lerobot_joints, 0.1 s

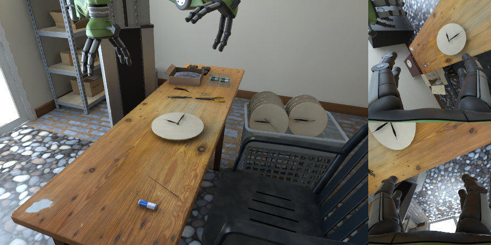R joints -5 -56 85 87 117 152 -172, 347 -174 247, 1 1 -100, 39 -92 0, 126, tips 18 -74 147, 18 74 147, -18 74 147, -18 -74 147. L joints 17 -31 95 52 119 -163 -9, 445 142 345, 3 -64 -76, -4 76 -64, 126, tips 18 74 147, 18 -74 147, -18 -74 147, -18 74 147. Torso joints 739. Camera 1157 -289 489, -77 39 -51, 44 90 2
{"right_j1.pos": -4.7, "right_j2.pos": -56.3, "right_j3.pos": 84.8, "right_j4.pos": 86.7, "right_j5.pos": 116.7, "right_j6.pos": 152.3, "right_j7.pos": -172.0, "right_grip.pos": 100, "right_thumb_x.pos": 18.4, "right_thumb_y.pos": -73.8, "right_thumb_z.pos": 146.7, "right_index_x.pos": 18.4, "right_index_y.pos": 73.6, "right_index_z.pos": 146.7, "right_middle_x.pos": -18.4, "right_middle_y.pos": 73.6, "right_middle_z.pos": 146.7, "right_ring_x.pos": -18.4, "right_ring_y.pos": -73.6, "right_ring_z.pos": 146.7, "left_j1.pos": 16.5, "left_j2.pos": -31.0, "left_j3.pos": 94.6, "left_j4.pos": 52.0, "left_j5.pos": 118.6, "left_j6.pos": -163.1, "left_j7.pos": -8.8, "left_grip.pos": 100, "left_thumb_x.pos": 18.4, "left_thumb_y.pos": 74.0, "left_thumb_z.pos": 146.6, "left_index_x.pos": 18.4, "left_index_y.pos": -74.0, "left_index_z.pos": 146.6, "left_middle_x.pos": -18.4, "left_middle_y.pos": -74.0, "left_middle_z.pos": 146.6, "left_ring_x.pos": -18.4, "left_ring_y.pos": 74.1, "left_ring_z.pos": 146.5, "t1.pos": 739.3}

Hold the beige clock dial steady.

{"right_j1.pos": -4.7, "right_j2.pos": -56.3, "right_j3.pos": 84.7, "right_j4.pos": 86.7, "right_j5.pos": 116.7, "right_j6.pos": 152.3, "right_j7.pos": -172.0, "right_grip.pos": 100, "right_thumb_x.pos": 18.4, "right_thumb_y.pos": -73.8, "right_thumb_z.pos": 146.7, "right_index_x.pos": 18.4, "right_index_y.pos": 73.6, "right_index_z.pos": 146.7, "right_middle_x.pos": -18.4, "right_middle_y.pos": 73.6, "right_middle_z.pos": 146.7, "right_ring_x.pos": -18.4, "right_ring_y.pos": -73.6, "right_ring_z.pos": 146.7, "left_j1.pos": 16.5, "left_j2.pos": -31.3, "left_j3.pos": 94.9, "left_j4.pos": 52.0, "left_j5.pos": 118.6, "left_j6.pos": -163.2, "left_j7.pos": -8.7, "left_grip.pos": 100, "left_thumb_x.pos": 18.4, "left_thumb_y.pos": 74.0, "left_thumb_z.pos": 146.6, "left_index_x.pos": 18.4, "left_index_y.pos": -74.1, "left_index_z.pos": 146.5, "left_middle_x.pos": -18.4, "left_middle_y.pos": -74.1, "left_middle_z.pos": 146.5, "left_ring_x.pos": -18.4, "left_ring_y.pos": 74.1, "left_ring_z.pos": 146.5, "t1.pos": 739.4}
